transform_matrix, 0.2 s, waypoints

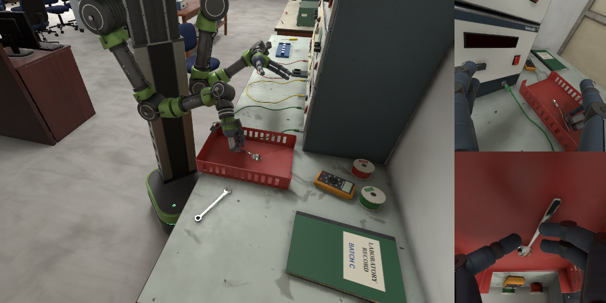R 517 100 26, 28 27 -92, -74 67 -3, 20, tips 0 -19 129, 12 18 131, -12 18 131. L 385 348 244, 98 -3 -18, 2 -96 28, 126, tips 0 75 145, 12 -74 147, -12 -74 147. Camera 1170 -328 664, -67 38 -64, 49 87 0
right matrix: -0.610 -0.740 0.282 0.517 -0.692 0.671 0.267 0.100 -0.386 -0.032 -0.922 0.026; gripper: 0.020; thumb: 0.000 -0.019 0.129; index: 0.012 0.018 0.131; middle: -0.012 0.018 0.131
left matrix: 0.176 0.025 0.984 0.385 0.278 -0.960 -0.026 0.348 0.944 0.278 -0.176 0.244; gripper: 0.126; thumb: 0.000 0.075 0.145; index: 0.012 -0.074 0.147; middle: -0.012 -0.074 0.147

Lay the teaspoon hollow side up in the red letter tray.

right matrix: -0.754 -0.626 0.198 0.507 -0.594 0.779 0.201 0.106 -0.280 0.034 -0.959 0.026; gripper: 0.019
left matrix: 0.177 0.025 0.984 0.385 0.278 -0.960 -0.026 0.348 0.944 0.278 -0.177 0.243
